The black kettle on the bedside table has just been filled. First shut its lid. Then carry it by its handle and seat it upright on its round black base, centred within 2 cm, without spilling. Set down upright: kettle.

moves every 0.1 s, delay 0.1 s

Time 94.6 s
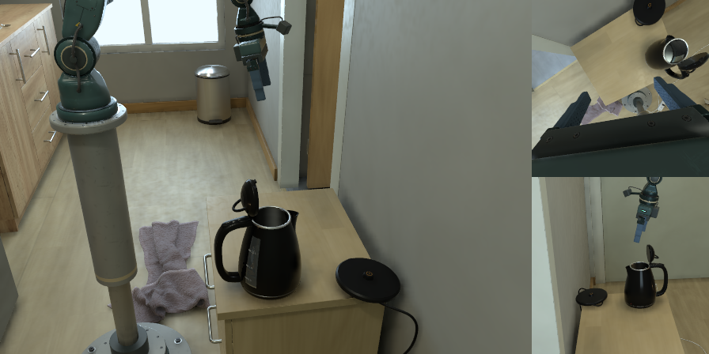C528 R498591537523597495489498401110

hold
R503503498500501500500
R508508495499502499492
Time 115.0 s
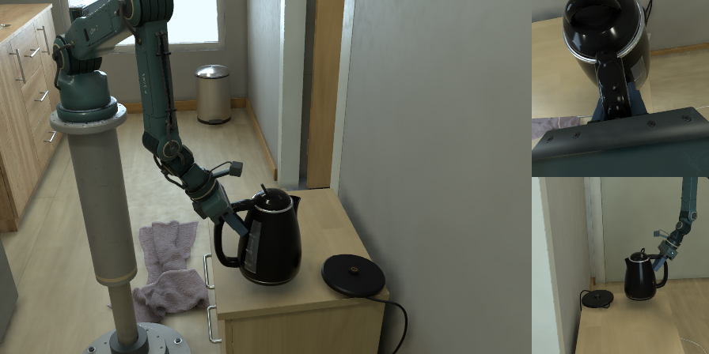C528 R486652478555582515527500404026

R501496500501500495500
hold
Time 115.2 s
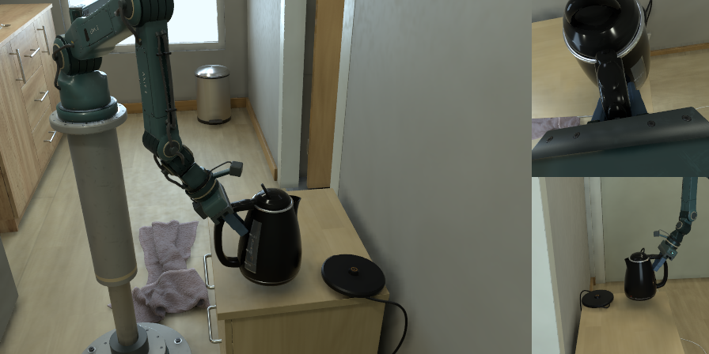C528 R486652478555582515527500404026

R502496500502500495500
R506496501
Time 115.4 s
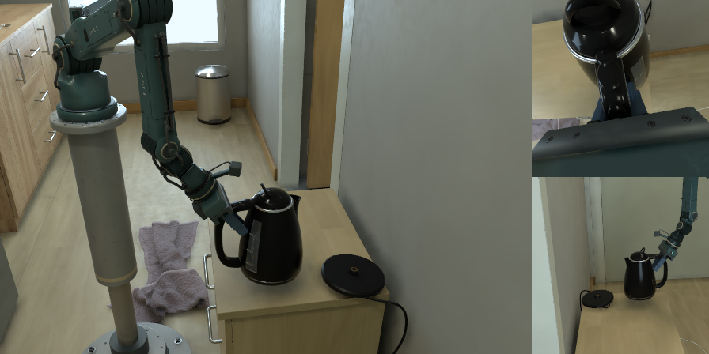C528 R486652478556581515526499404026

R514494501
R523493501
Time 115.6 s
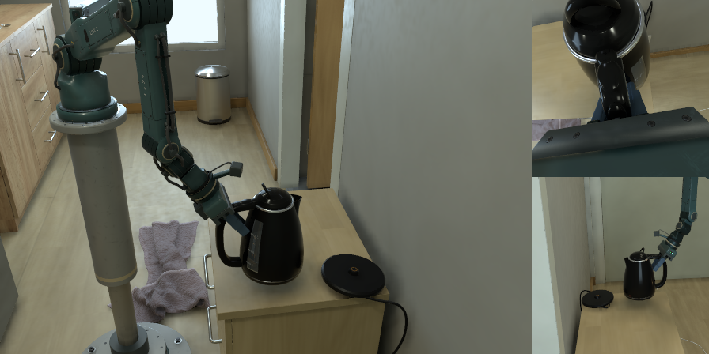C528 R488652478556581516527501404026

R534491501
R542491502
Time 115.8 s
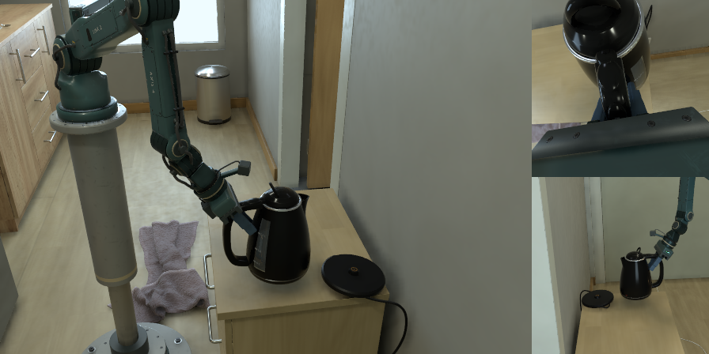C528 R492651479556581516526500404026

R549491502
R553493503500500497500
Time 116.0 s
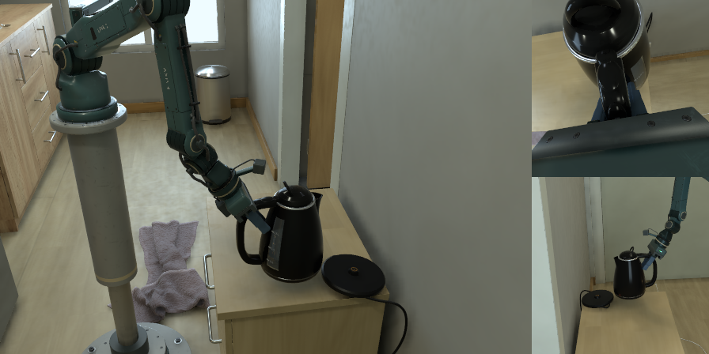C528 R501650479556582516526501404026

R554494502
R554494502
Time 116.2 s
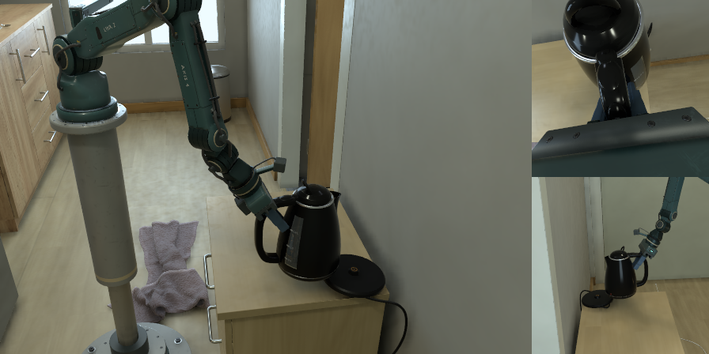C528 R511650480555582515526500404026

R553494501500500496500
R549495502
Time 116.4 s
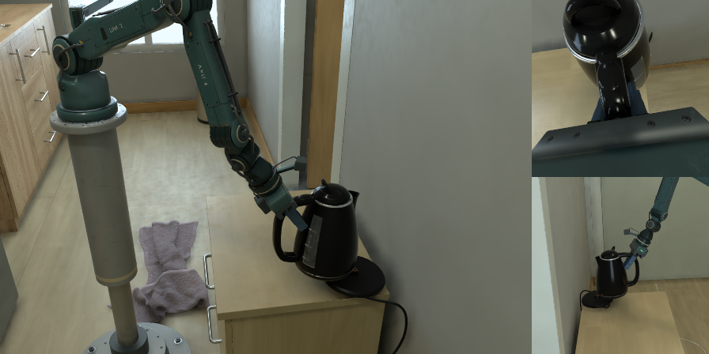C528 R522649480555582515526500404026

R541495502500500497500
R532496501
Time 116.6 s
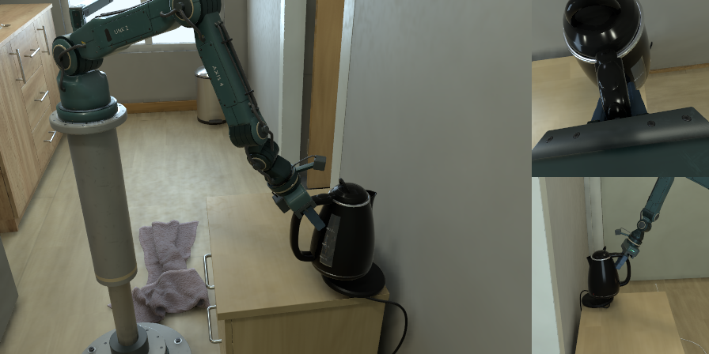C528 R531649481554583515526500404026

R523500500500500498500
R515507500500500500500
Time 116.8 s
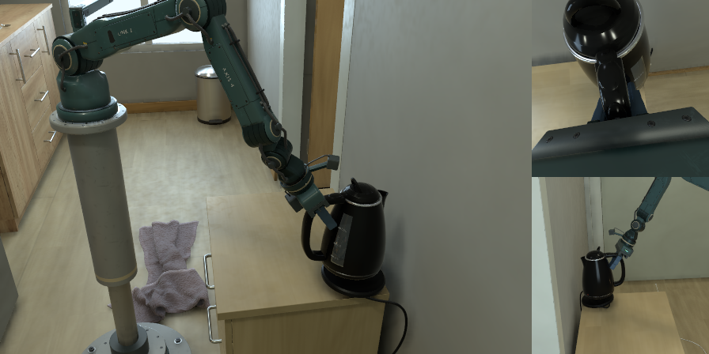C528 R537649481554583515526500404026

R508511501499500501500
R503510500499500500500
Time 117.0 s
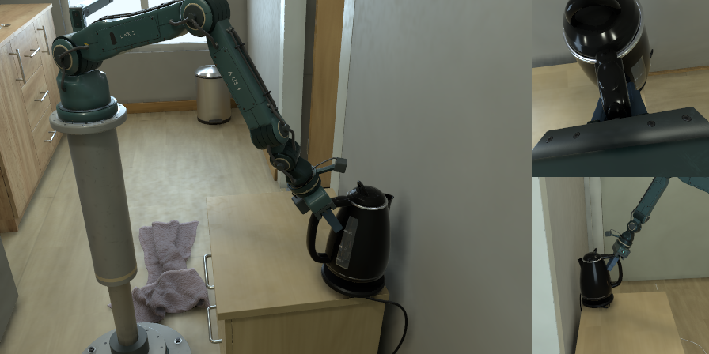C528 R539652482551585514526500404026

R501507499500500498500
R500504499
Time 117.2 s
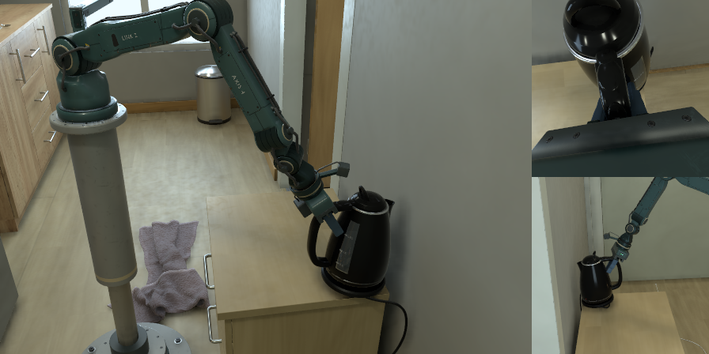C528 R540655482550586513526499403026

R500502499
hold
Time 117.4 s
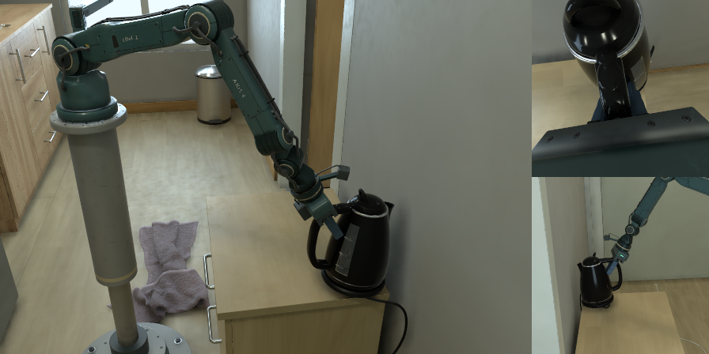C528 R540656482550585514526500404026

R500498500
hold
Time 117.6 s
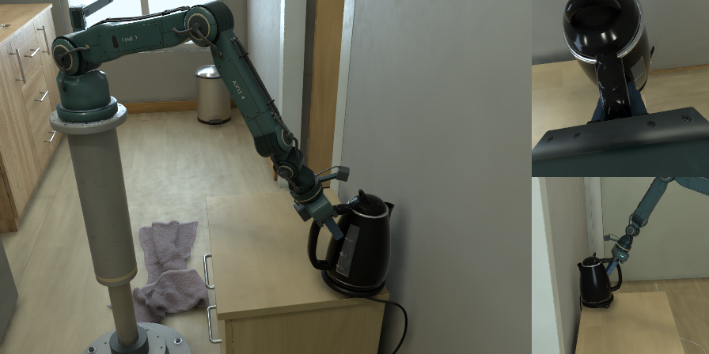C528 R540656481551585514526500404026

hold
R501501500500500502534
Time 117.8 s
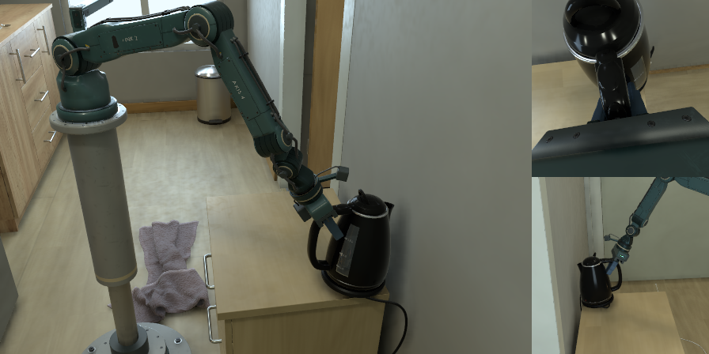C528 R540656481551585514526500404026

hold
hold
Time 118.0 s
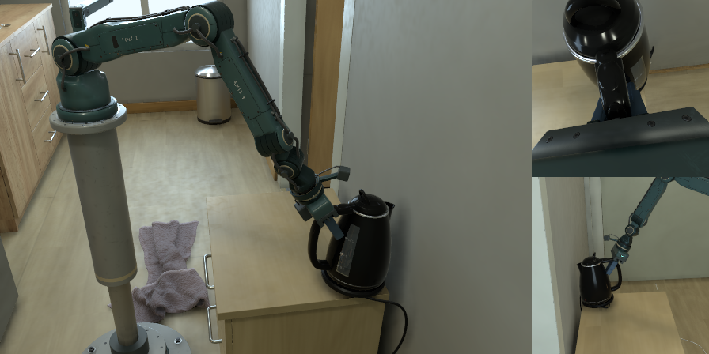C528 R540656481550586514527500404026

hold
hold
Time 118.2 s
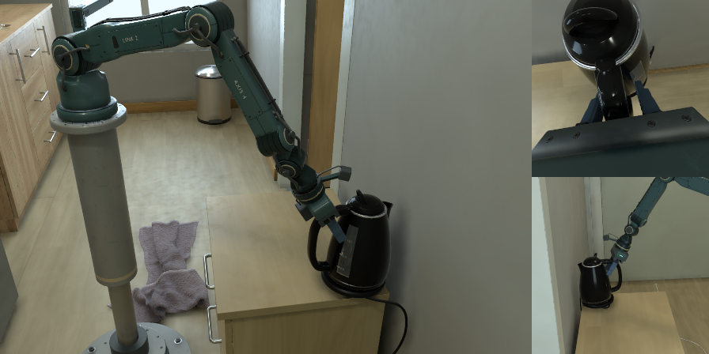C528 R540656481550586514526500404059

hold
R496499500
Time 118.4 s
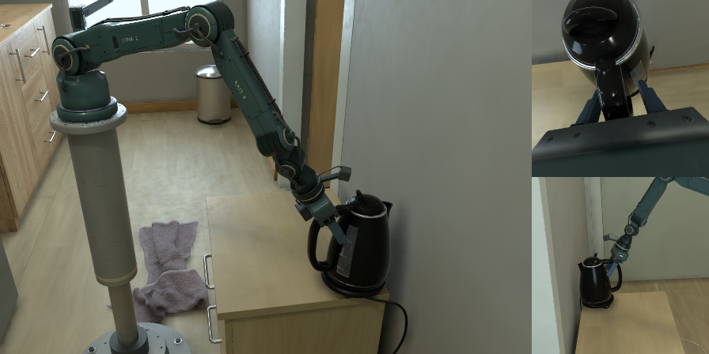C528 R540656481550586514526500404060

R493494499
R488488497500500499500
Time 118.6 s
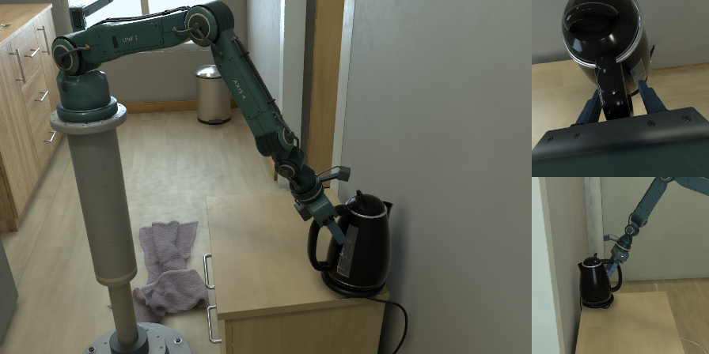C528 R539656481549586514526500404060

R484483496
R478477494500500498511
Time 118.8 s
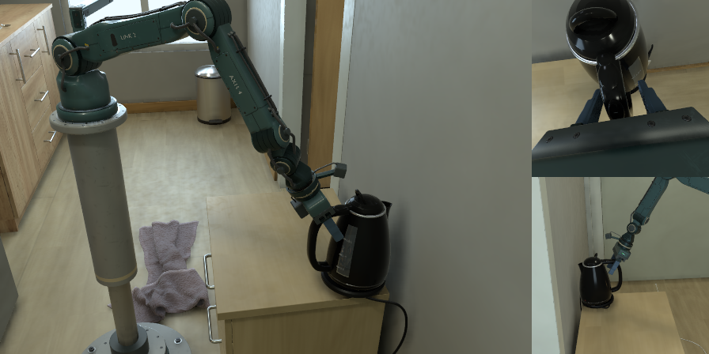C528 R537653481550585514526500404060

R473469492501500497500
R467464491502500494529
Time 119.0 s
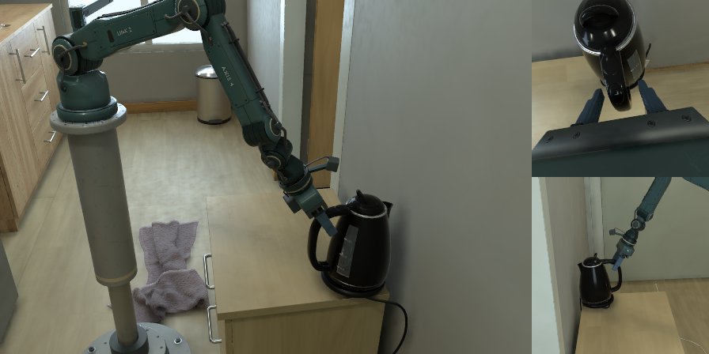C528 R532648479552585514526500404060

R464461491503500491500
R463462491503500490532
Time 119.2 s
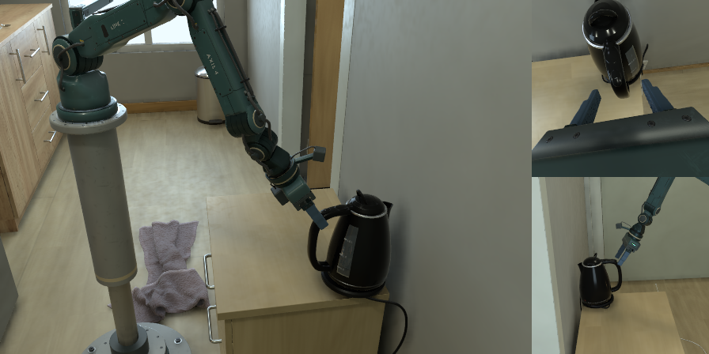C528 R526641478555582515526500403083

R465464491503500489500
R471470492502500491506
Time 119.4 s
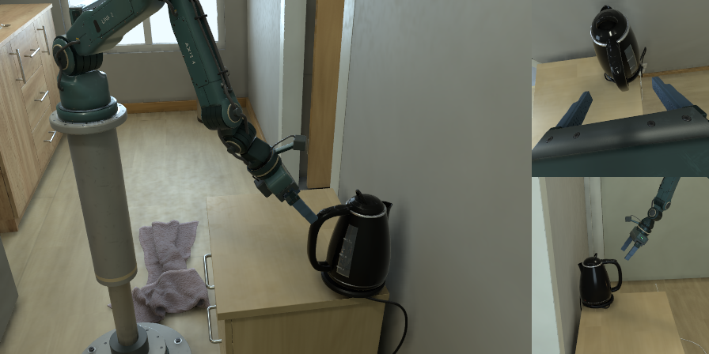C528 R519634476561578516526500403104

R479479494502500493500
R488488497
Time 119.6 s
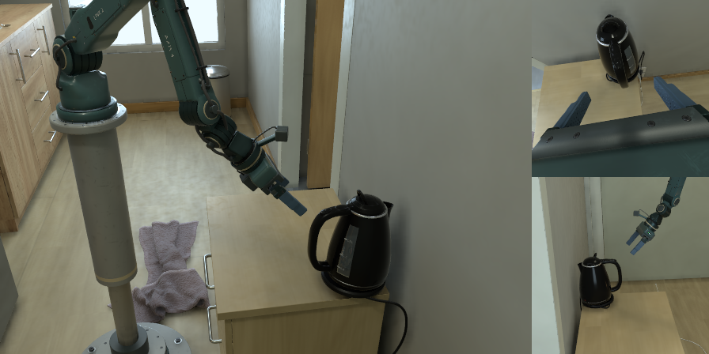C528 R513628474566574517526499403110

hold
hold
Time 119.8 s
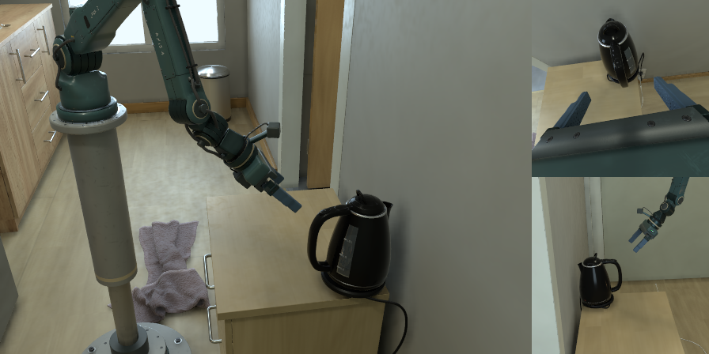C528 R511626474567572518526500403110

hold
hold
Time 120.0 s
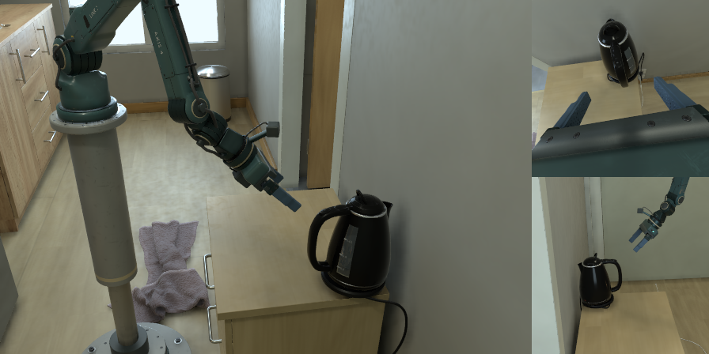C528 R511626474567572518526500403110

hold
hold
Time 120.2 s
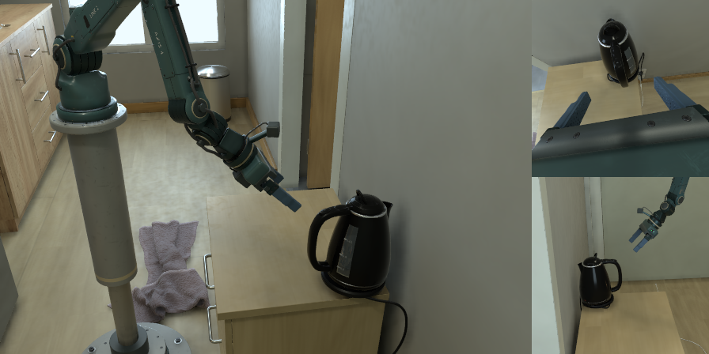C528 R511626474567572518526500403110

hold
hold
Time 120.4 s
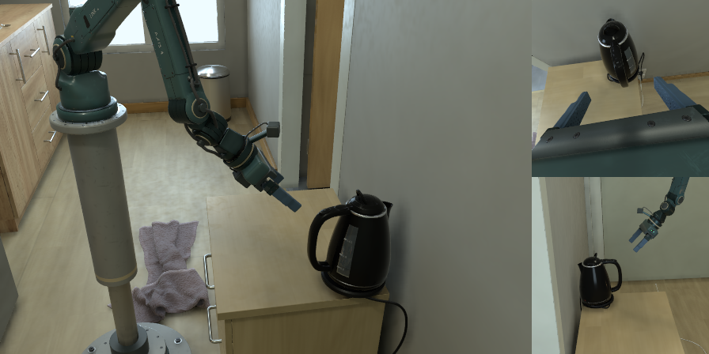C528 R511626474567572518526500403110

hold
hold
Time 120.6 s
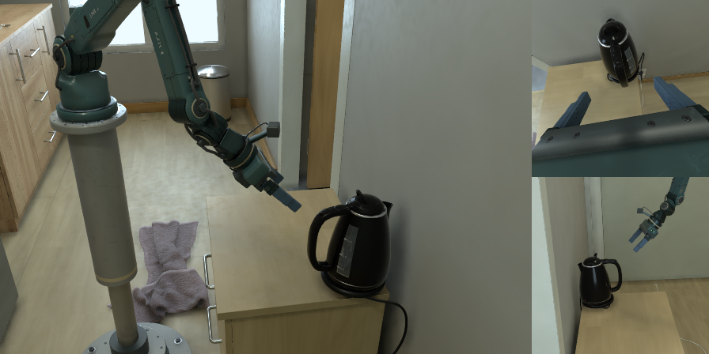C528 R511626474567572518526500403110

hold
hold
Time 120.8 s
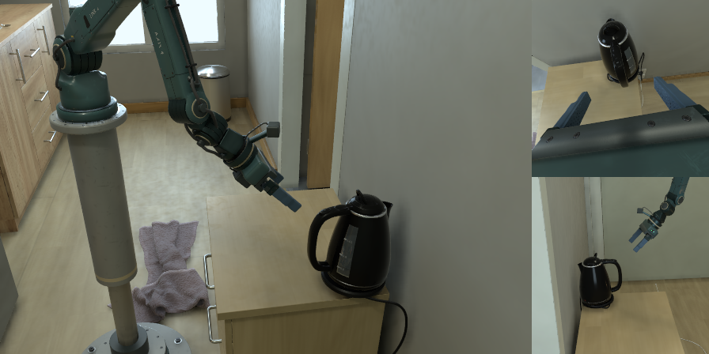C528 R511626474567572518526500403110

hold
hold
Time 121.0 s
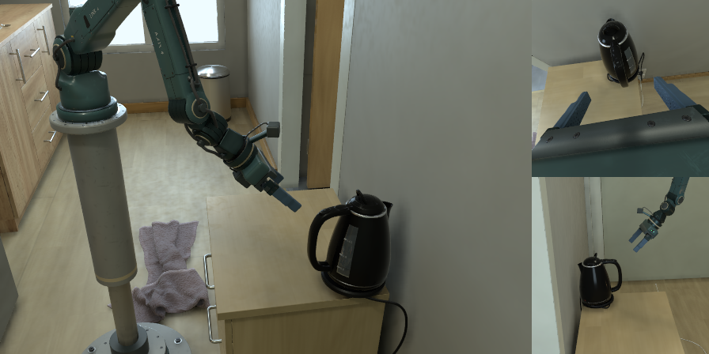C528 R511626474567572518526500403110

hold
hold
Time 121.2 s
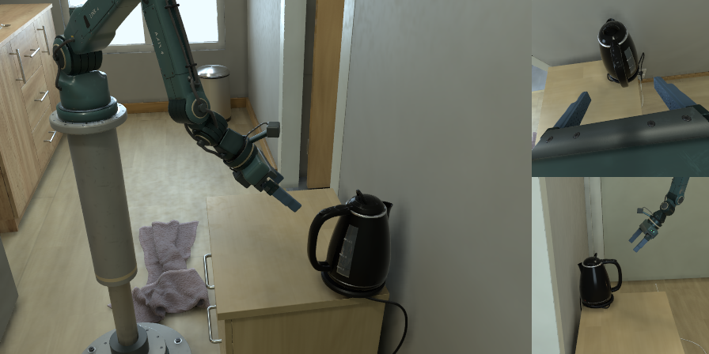C528 R511626474567572518526500403110

done
